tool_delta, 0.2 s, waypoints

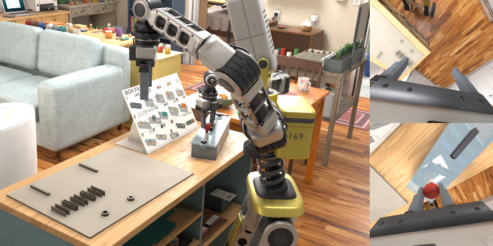R 134 733 1926, -1 100 0, 81 0 59, 36. L -85 366 1214, 0 100 0, -1 0 -100, 110. Base. Camera 878, 2 35 94, 100 -5 0

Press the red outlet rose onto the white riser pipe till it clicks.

R500500506500500500464 L500500500 B500500500
